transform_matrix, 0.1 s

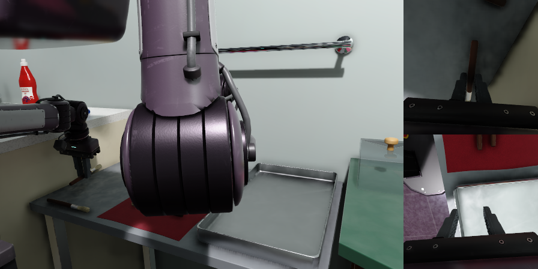R 323 -150 832, 0 0 -100, 100 -3 0, 46. L 412 354 765, 15 14 -98, -21 97 10, 15. Base. Camera -218 -392 1104, 86 44 -25, 44 -90 -4
right matrix: 0.031 1.000 0.001 0.323 1.000 -0.031 0.001 -0.150 0.001 0.001 -1.000 0.832; gripper: 0.046
left matrix: -0.966 -0.214 0.146 0.412 -0.195 0.971 0.136 0.354 -0.171 0.103 -0.980 0.765; gripper: 0.015
base: 0.000 0.000 0.000

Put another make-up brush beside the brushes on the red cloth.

right matrix: 0.031 1.000 0.001 0.323 1.000 -0.031 0.002 -0.150 0.002 0.001 -1.000 0.832
left matrix: -0.973 -0.179 0.145 0.412 -0.161 0.978 0.129 0.347 -0.165 0.102 -0.981 0.775; gripper: 0.011
